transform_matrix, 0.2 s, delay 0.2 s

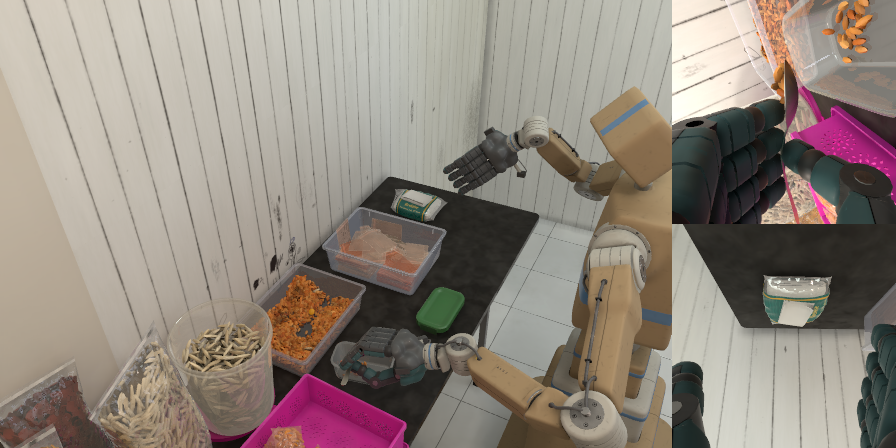R 576 -303 966, 77 0 -64, 0 100 0, 156, tips 0 -96 181, 43 93 184, 14 93 184, -14 93 184, -43 93 184. L 526 540 878, 92 29 -28, -36 27 -89, 0, tips 0 11 178, 43 -10 183, 14 -10 183, -14 -10 183, -43 -10 183. Camera -29 1410 2031, 45 -68 -58, -85 -52 -6
right matrix: -0.642 0.001 0.766 0.576 0.000 1.000 -0.002 -0.303 -0.766 -0.001 -0.642 0.966; gripper: 0.156; thumb: 0.000 -0.096 0.181; index: 0.043 0.093 0.184; middle: 0.014 0.093 0.184; ring: -0.014 0.093 0.184; little: -0.043 0.093 0.184
left matrix: 0.177 -0.362 0.915 0.526 -0.918 0.275 0.286 0.540 -0.355 -0.891 -0.284 0.878; gripper: 0.000; thumb: 0.000 0.011 0.178; index: 0.043 -0.010 0.183; middle: 0.014 -0.010 0.183; ring: -0.014 -0.010 0.183; little: -0.043 -0.010 0.183

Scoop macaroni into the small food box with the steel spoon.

right matrix: -0.642 0.001 0.766 0.576 0.000 1.000 -0.001 -0.303 -0.766 -0.001 -0.642 0.966
left matrix: 0.159 -0.574 0.803 0.529 -0.841 0.347 0.414 0.535 -0.517 -0.742 -0.427 0.867; thumb: 0.000 -0.009 0.168; index: 0.043 -0.002 0.179; middle: 0.014 0.000 0.179; ring: -0.014 0.000 0.179; little: -0.043 0.000 0.179
